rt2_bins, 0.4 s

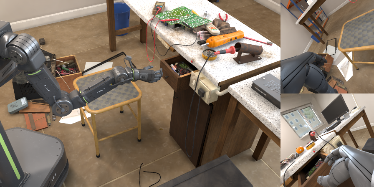R 420 -660 740, 94 -24 -26, -24 -97 0, 37, tips 13 14 105, 18 64 105, 3 64 105, -10 65 102, -23 66 91. L 345 -33 578, 0 0 -100, -100 0 0, 81, tips 13 10 103, 18 -89 104, 3 -90 105, -11 -90 102, -24 -88 86. Camera -716 -930 1627, 71 22 -67, 30 -95 1

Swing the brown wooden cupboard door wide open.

0 127 128 98 128 128 128 138 128 128 128 128 128 128 128 128 128 128 128 128 128 128 128 129 128 99 128 128 128 0 128 128 128 128 128 128 128 128 128 128 128 128 128 128 128
